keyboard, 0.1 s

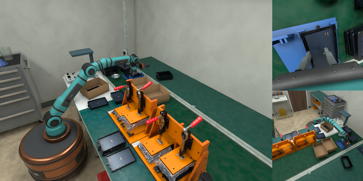R -58 915 1843, -12 97 21, -50 -24 83, 45. Base. Camera 967, -1 54 84, 100 1 0

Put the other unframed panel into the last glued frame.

> f4 s1 k1 l1
